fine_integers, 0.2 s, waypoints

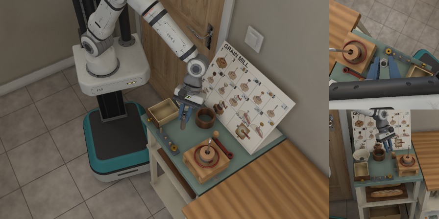R 546 248 216, 30 -29 -91, -68 -74 1, 18. Base. Camera 1183 -17 1224, -56 17 -81, 28 96 0
54607,24770,21649,27196,-10570,5903,1773,0,0,0

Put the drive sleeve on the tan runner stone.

58210,27567,24819,27212,-10574,5972,30,-10,1,0
